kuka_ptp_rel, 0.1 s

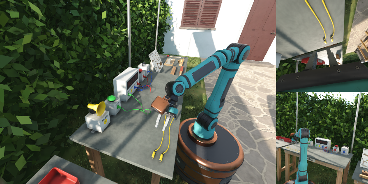R joints -54 -9 118 30 37 -46, 374 539 108, 10 65 -76, -99 15 0, 32. Camera 291 1038 618, 34 -79 -51, -91 -41 1

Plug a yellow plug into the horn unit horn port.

PTP_REL {A1 -1.50, A2 1.20, A3 -0.57, A4 0.49, A5 -0.32, A6 -0.91}
